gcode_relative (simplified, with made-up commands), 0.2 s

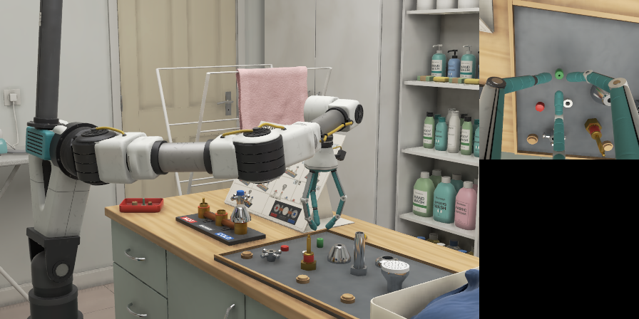R 578 -377 950, 0 0 -100, -40 -92 0, 28, tips 0 -20 200, 17 10 200, -18 10 200. Base. Camera -575 -1607 1430, 58 79 -18, 81 -59 -1

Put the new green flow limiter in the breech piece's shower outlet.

G91 G1 X0.4 Y-0.6 Z-6.4 A0.0 B0.0 C0.0 S28.0
